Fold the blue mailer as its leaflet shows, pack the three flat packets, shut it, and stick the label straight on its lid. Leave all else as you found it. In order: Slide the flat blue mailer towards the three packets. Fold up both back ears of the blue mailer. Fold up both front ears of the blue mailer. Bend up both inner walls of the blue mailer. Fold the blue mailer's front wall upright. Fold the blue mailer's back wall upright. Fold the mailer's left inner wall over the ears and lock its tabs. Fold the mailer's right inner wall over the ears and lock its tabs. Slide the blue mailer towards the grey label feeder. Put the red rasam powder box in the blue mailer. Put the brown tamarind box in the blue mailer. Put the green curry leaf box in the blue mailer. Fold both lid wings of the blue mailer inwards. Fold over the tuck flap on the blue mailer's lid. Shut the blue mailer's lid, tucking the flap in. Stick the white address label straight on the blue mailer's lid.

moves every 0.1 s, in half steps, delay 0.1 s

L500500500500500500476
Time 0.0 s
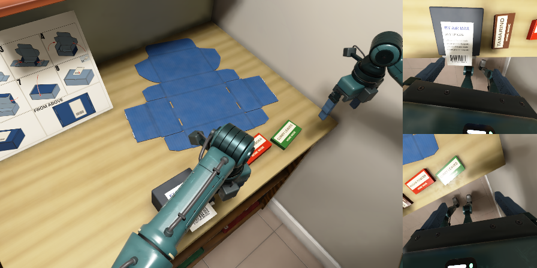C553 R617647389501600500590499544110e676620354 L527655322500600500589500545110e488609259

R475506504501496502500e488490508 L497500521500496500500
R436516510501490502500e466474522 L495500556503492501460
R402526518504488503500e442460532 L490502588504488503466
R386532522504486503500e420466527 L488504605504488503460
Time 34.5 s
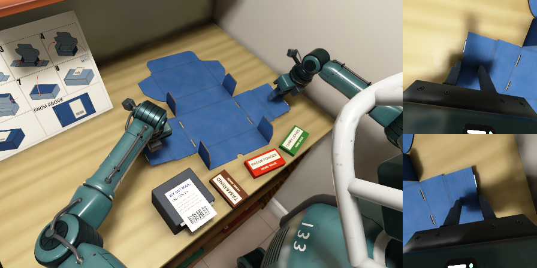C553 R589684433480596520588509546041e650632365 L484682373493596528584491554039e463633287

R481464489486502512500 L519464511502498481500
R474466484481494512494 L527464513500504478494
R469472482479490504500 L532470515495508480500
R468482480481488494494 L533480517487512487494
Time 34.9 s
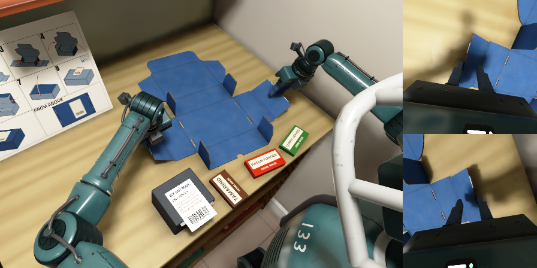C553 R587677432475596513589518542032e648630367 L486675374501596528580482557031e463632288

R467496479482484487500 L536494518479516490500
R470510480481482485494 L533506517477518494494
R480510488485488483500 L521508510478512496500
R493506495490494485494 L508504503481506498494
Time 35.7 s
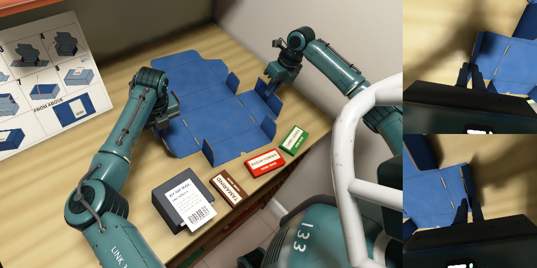C553 R581675428489599494586512550010e634628373 L493673377510599506586488550010e472626301

hold
R499502498500500500497 L504502500500500500497
hold
R496500500 L502510499
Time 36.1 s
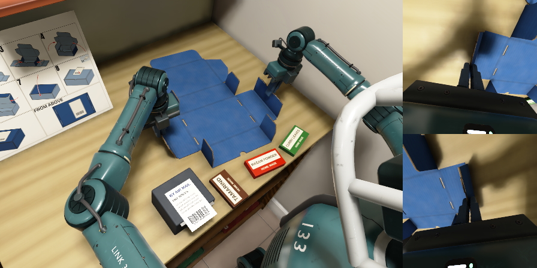C553 R581675428490599495586511549003e634628373 L493672378511599507586488550003e472626301

R496490500 L502500499
R495478498498500501497 L503488501498500501497
R491464496 L509470504
R487456493 L515456508
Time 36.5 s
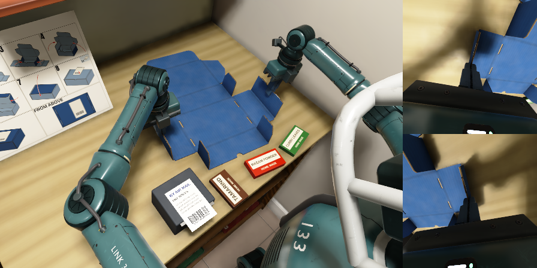C553 R580673428490599494586512549002e634627374 L493671378510599506586488550001e472625301

R478452487501498502504 L525450514499502498504
R469454482 L531452518501502497500
R463460480499498503500 L538458521
R465472480497498504510 L537470520500500496510
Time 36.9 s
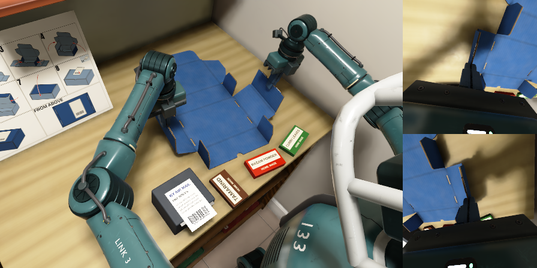C553 R577664426491599495586511549002e632625375 L497662380509599506586490550002e474621305

R474488484497498504508 L528484515502500495508
R494496496499500503506 L506496504501500497506
R510506506 L487506493
R526518516500500500520 L474518484502500499517
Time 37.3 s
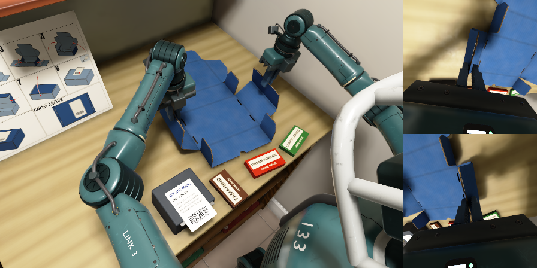C553 R572660423489599494586512550011e630624375 L502658382510599506586488550012e478619308

R539534523 L462534479e466516472
R544542525500500500516 L458542474500500500516
R543534523 L456534475
R539514520500500500503 L461512477
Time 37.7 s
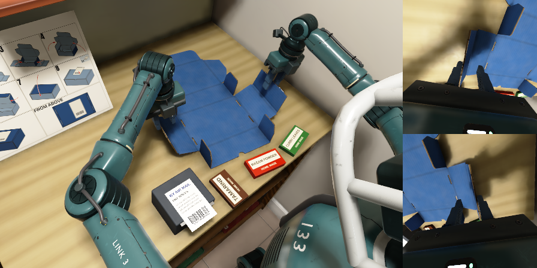C553 R579666427489599494586512550039e633625374 L495664378511599506586488550038e472622303

R529482508 L478464482502500495500
R521454492502498499508 L500428491504500491500
R513440473504484500500 L545430513507500487500
R506444459508466498507 L586456533507500487497
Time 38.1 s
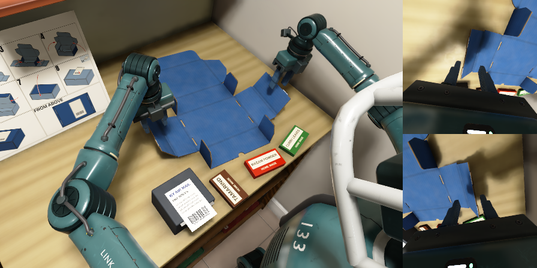C553 R586664429489599494586512550050e637624374 L490659375514599508585484549041e467621299

R493470441512450496500e538490490 L611484547505500488500
R482492429515440495508 L616500553506500490494
R476510420515434495500 L618508552508500489500
R473516420513434495507 L618508552507500487494
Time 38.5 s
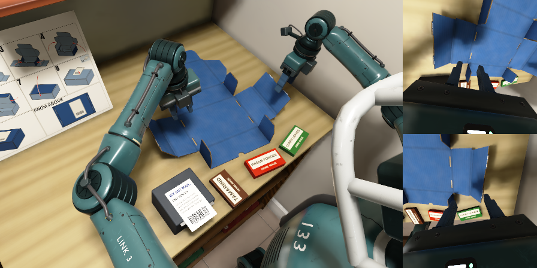C553 R585656418493600499565505576066e644622372 L510654383522597512584475549034e477620307

R472520422513436495500 L616508553507500487500e577492537
R472524427513434495507 L616514551508500489494e580490534
R477534440514434497500 L598542543508500489500
R480544456514436497508 L574574532507500487494
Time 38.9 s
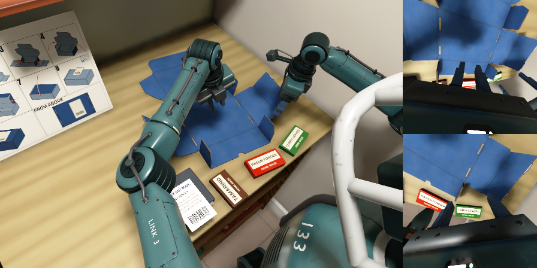C553 R579660401495600507523495597080e649624369 L535656394530594517581466547022e494619315

R486548478515436495500 L540596518507500487500
R491548491515434495504 L515600508510500488494
R496544500514436497500 L500590500510500488500
R499538503514444497500 L497572499507500487497
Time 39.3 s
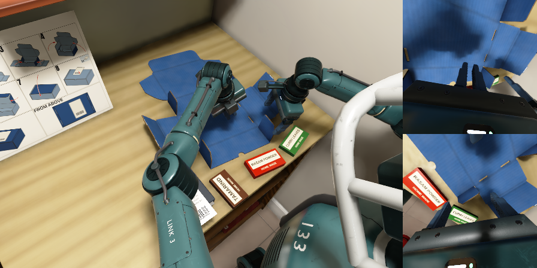C553 R576670395493599514476484596092e652626367 L545673399538590521578457545010e502627315

R499528503510464497500 L497552499507500487500
R498520501 L500536500506498490497
R498512501 L500520500504498494500
L500506500
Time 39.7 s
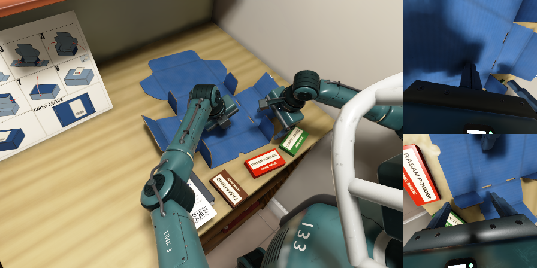C553 R576676396490598518451479584092e654627365 L545685399545585526574448543000e502635311

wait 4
R501500502
hold
R501500502
hold
hold
R502500508 L499518498
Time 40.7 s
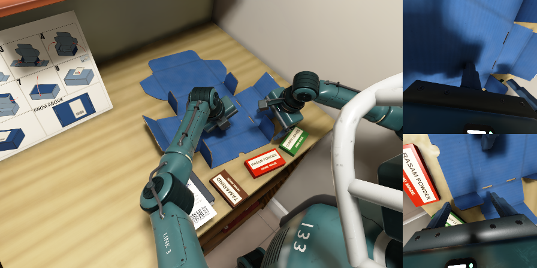C553 R576677396490598518451479585092e654627365 L545685399546585527573447543000e502635311

R504500516 L499528498
R501496520 L498530496498502501500
R494492519
R488486520
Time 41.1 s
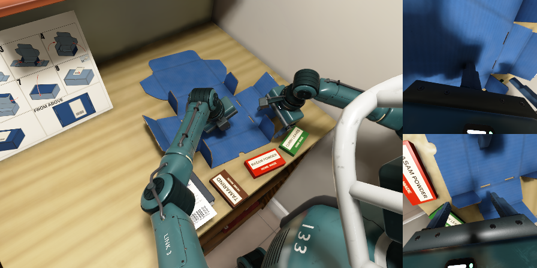C553 R576676398489598519451479585092e653627366 L545686399547584528573446542000e502636311

R487482522
R485478528
R483474533
R480476539 L499528494
